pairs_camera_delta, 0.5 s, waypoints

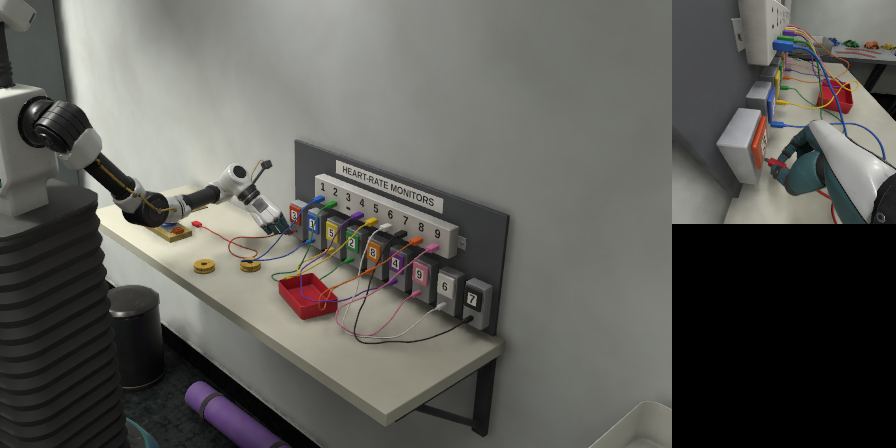R -151 20 2196, 46 66 60, 50 36 -79, 0, tips 20 37 123, 16 57 125, 7 45 62, -10 43 56, -22 42 51. Base. Camera 1829, 1 -91 -41

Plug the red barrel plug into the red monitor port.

position x=+1 y=-1 z=+5 thumb thumb_x=-3 thumb_y=+27 thumb_z=-13 index index_x=+6 index_y=-30 index_z=-16 middle middle_x=+0 middle_y=+0 middle_z=+0 ring ring_x=+0 ring_y=+0 ring_z=+0 little little_x=+0 little_y=+0 little_z=+0 | base forward=+0 left=+0 turn_left=+0.0
